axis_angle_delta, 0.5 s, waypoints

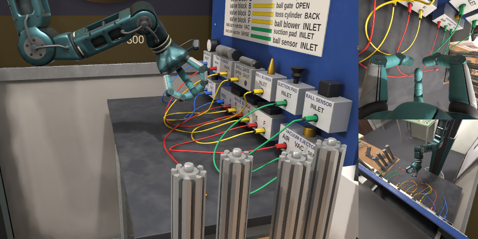R 503 -97 145, 48 -42 -77, -33 -90 28, 21, tips 0 -19 137, 16 9 136, -17 10 136. Base. Camera 239 -895 375, 25 91 -34, 97 -26 1

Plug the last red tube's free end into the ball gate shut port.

position: -7.5 -17.7 -5.3; rotation: 0.04 0.12 -0.99 26.3; gripper: 2.1; thumb: 0.0 -0.1 0.0; index: 0.0 0.0 0.0; middle: 0.0 0.0 0.0
base: 0.0 0.0 0.0
